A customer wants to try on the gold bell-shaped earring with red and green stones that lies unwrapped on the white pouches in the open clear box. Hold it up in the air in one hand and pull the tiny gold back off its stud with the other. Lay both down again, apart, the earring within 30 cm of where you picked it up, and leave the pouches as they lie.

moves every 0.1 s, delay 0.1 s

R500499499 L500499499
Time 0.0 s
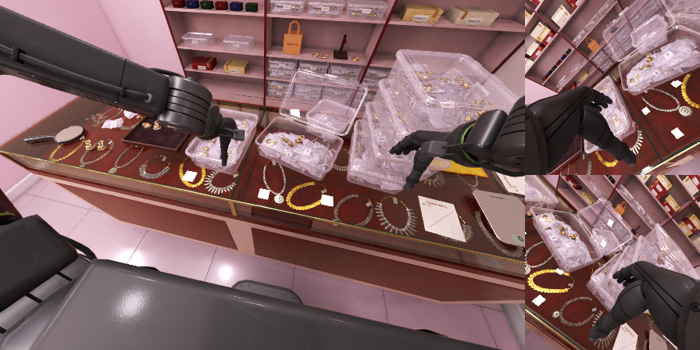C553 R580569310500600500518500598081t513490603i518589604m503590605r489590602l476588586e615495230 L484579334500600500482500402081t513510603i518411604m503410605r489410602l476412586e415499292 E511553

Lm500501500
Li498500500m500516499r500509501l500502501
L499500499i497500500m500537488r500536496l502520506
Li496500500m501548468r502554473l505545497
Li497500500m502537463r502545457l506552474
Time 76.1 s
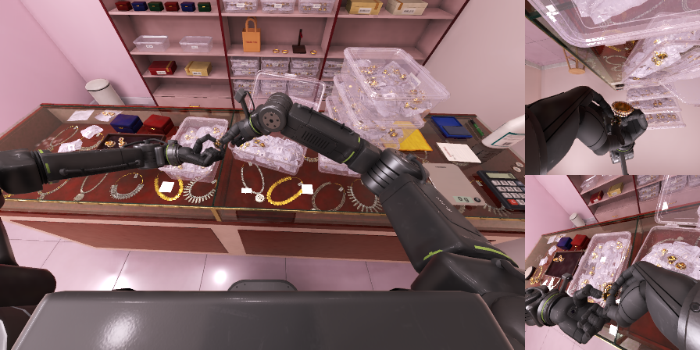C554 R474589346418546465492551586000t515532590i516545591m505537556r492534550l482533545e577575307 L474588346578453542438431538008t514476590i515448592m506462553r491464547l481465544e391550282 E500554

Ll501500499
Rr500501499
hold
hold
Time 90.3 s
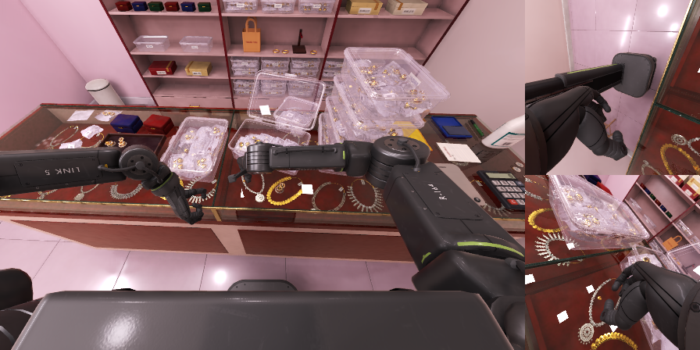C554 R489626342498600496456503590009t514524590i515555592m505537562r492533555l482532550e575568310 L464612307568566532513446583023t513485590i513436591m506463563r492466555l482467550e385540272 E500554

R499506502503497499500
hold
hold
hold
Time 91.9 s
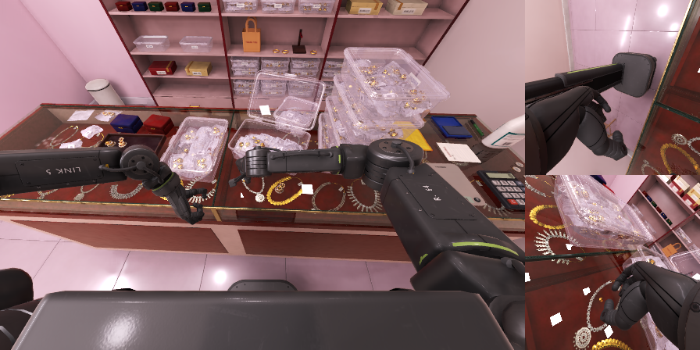C554 R489629343500600500452500588009t514524590i515555592m505537562r492533555l482532550e574570309 L465612307568566532513446583023t513485590i513436591m506463563r492466555l482467550e385540272 E500554

R501513499
R500512498
R500509499
R500507499
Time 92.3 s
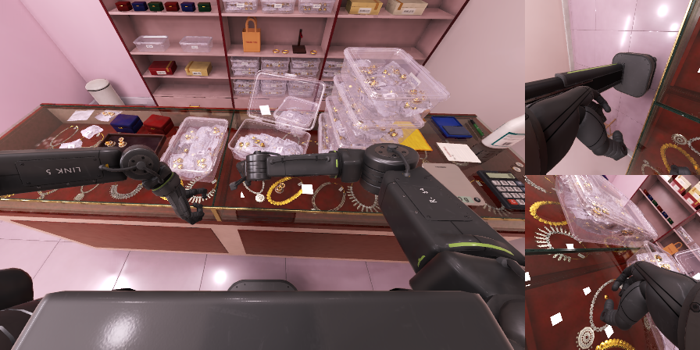C554 R488633343500600500452500588009t514524590i515555592m505537562r492533555l482532550e573572309 L465612307568566532513446583023t513485590i513436591m506463563r492466555l482467550e385540272 E500554

R501505499
hold
hold
R501501499
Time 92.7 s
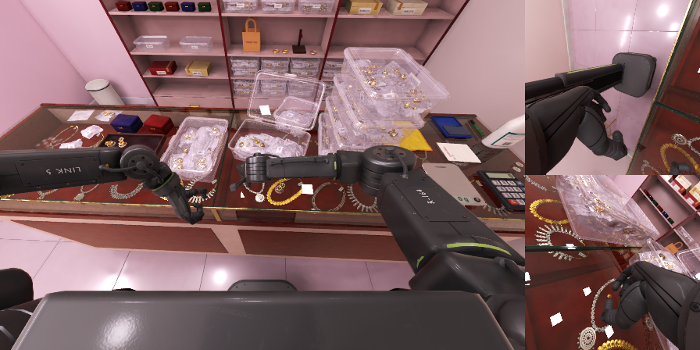C554 R488635343500600500452500588009t514524590i515555591m505537562r492533555l482532550e573573308 L465612307568566532513446583023t513485590i513436591m506463563r492466555l482467550e385540272 E500554

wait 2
Rt500502500i500498501
Rt500505500i500496501
R501500499
Ri500496500
Ri500496500
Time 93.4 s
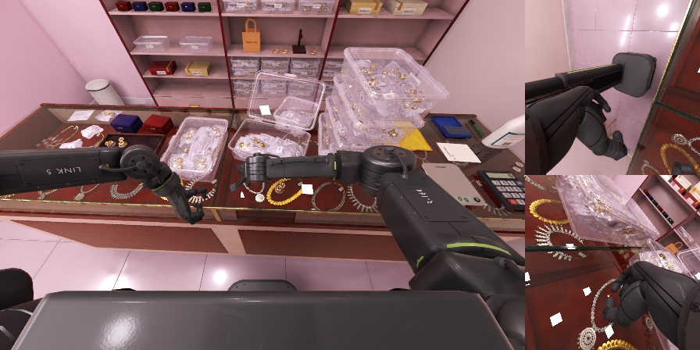C554 R488635343500600500452500588003t514529590i515551591m505537562r492533555l482532550e573573308 L465612307568566532513446583023t513485590i513436591m506463563r492466555l482467550e385540272 E500554

Ri500496501
Rt500502500i500496501
Rt500503500i500496501
Rt500504500i500496500
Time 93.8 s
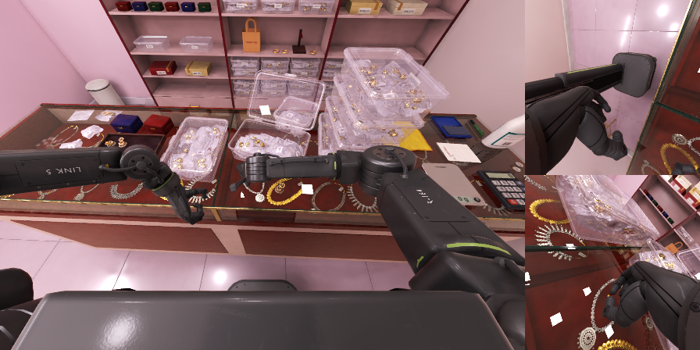C554 R488635343500600500452500588000t514530590i516546591m506537562r492533555l482532550e573573308 L465612307568566532513446583023t513485590i513436591m506463563r492466555l482467550e385540272 E500554

Rt500499500i500500501
Rt501502498i501498498r500500499
Rt501504497i501496497m500500497r500500497l500500498
Rl501500498
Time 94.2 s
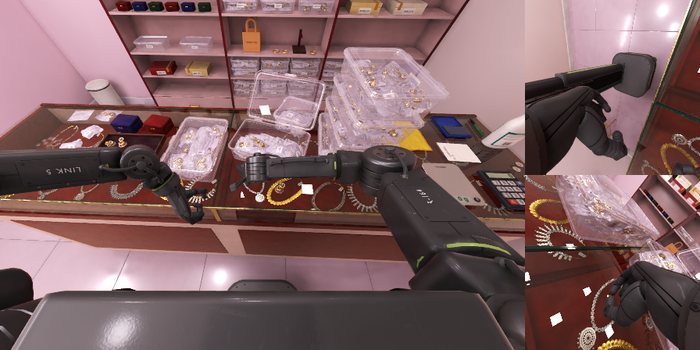C554 R488635343500600500452500588000t515530590i516545591m506537562r492533555l482532550e573573308 L465612307568566532513446583023t513485590i513436591m506463563r492466555l482467550e385540272 E500554

hold
Rm500500497r500500498l501501498
Rr500500498l500500498
Rm500500497r500500498
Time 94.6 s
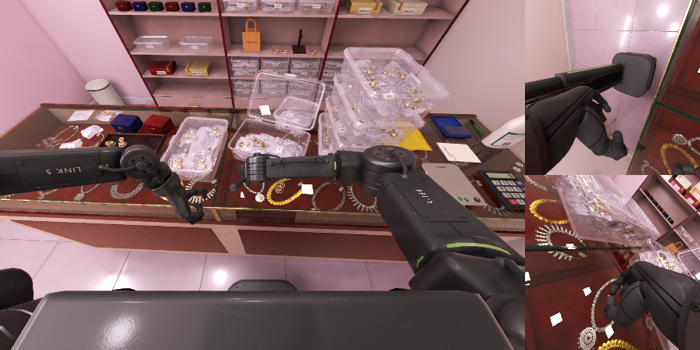C554 R488635343500600500452500588000t514530590i516545591m506537558r492533552l483533547e573573308 L465612307568566532513446583023t513485590i513436591m506463563r492466555l482467550e385540272 E500554

Ri501496499m500500497r500500498l500500498
hold
R501499499
R501497498
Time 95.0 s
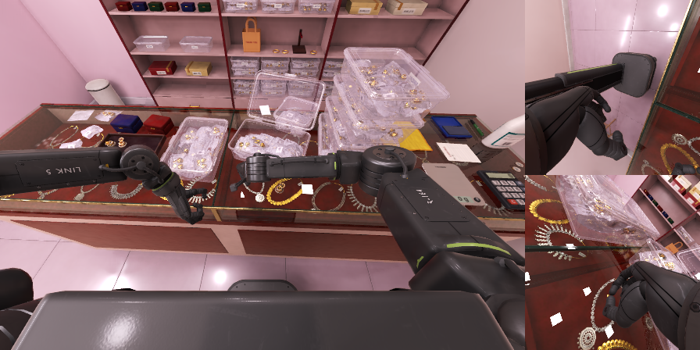C554 R488635343500600500452500588000t514531590i517545591m506537555r492533550l482533545e573573308 L465612307568566532513446583023t513485590i513436591m506463563r492466555l482467550e385540272 E500554

R501494498r500501499l500501499
R501491499
R501488499
R501487499
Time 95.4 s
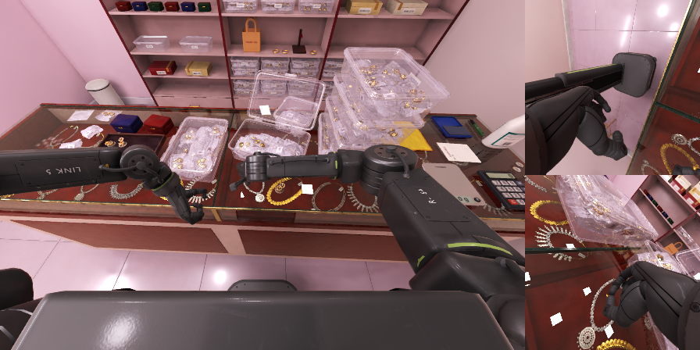C554 R488633343500600500452500588000t515531590i517545592m506537555r492534549l482534544e573573308 L465612307568566532513446583023t513485590i513436591m506463563r492466555l482467550e385540272 E500554

R501487499t501505498r499501499l500501500
R501488500
R501491500
hold
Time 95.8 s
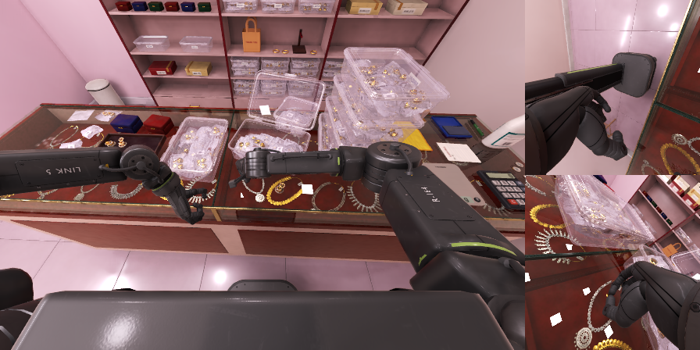C554 R488629343500600500452500588000t515531590i517545592m506537555r491535548l482535544e574571309 L465612307568566532513446583023t513485590i513436591m506463563r492466555l482467550e385540272 E500554

hold
hold
Ri500495497
hold
R501499498
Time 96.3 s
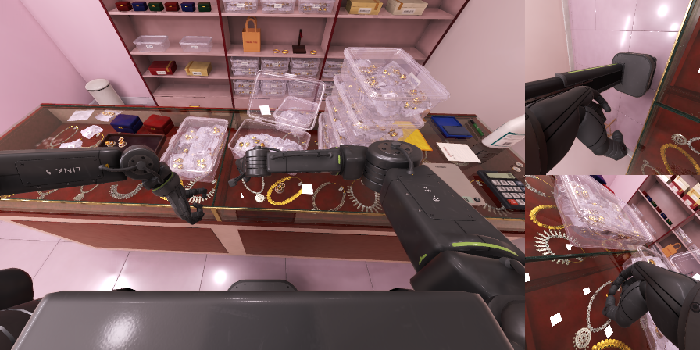C554 R488629343500600500452500588000t515531590i516545592m506537555r491535548l482535544e574570309 L465612307568566532513446583023t513485590i513436591m506463563r492466555l482467550e385540272 E500554

R503500497t501504499i501496498
R505501494t501502499i501497498m500500501r500500501
R508503491l500499501
R510505487m500500502r500500502
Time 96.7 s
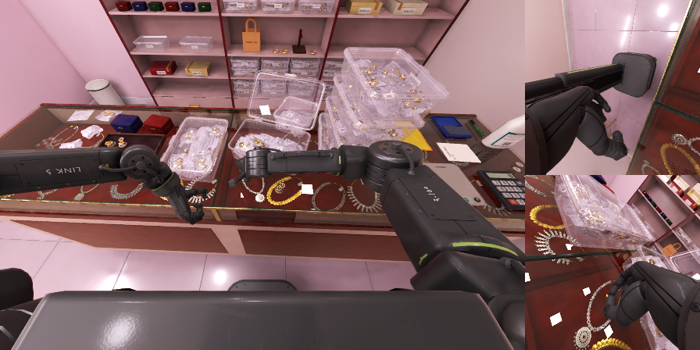C554 R489629342500600500452500588000t515531591i516545592m506537555r491535548l482535544e574571309 L465612307568566532513446583023t513485590i513436591m506463563r492466555l482467550e385540272 E500554

R510507487l501499502
R509508489
R507508492
R505508495
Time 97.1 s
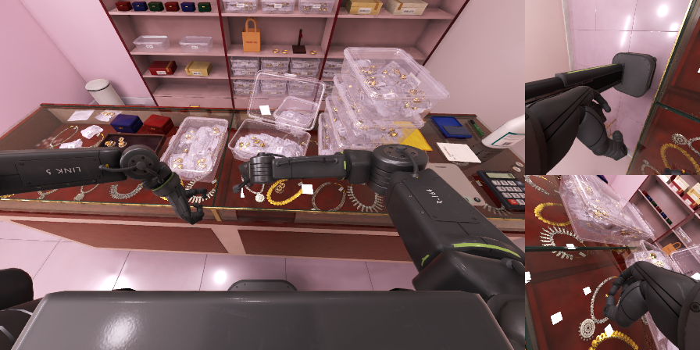C554 R492631339500600500452500588000t515530591i516544592m506537556r491535550l482534546e577572308 L465612307568566532513446583023t513485590i513436591m506463563r492466555l482467550e385540272 E500554

R503507497
R502506498
R501504498
R501503499
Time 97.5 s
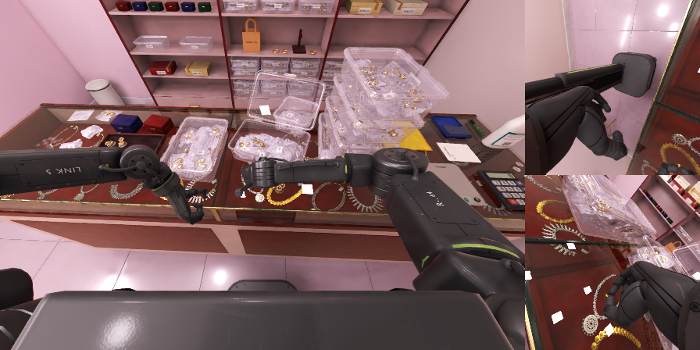C554 R493633338500600500452500588000t515530591i516544592m506537556r491535551l482534546e578574307 L465612307568566532513446583023t513485590i513436591m506463563r492466555l482467550e385540272 E500554

hold
hold
hold
hold
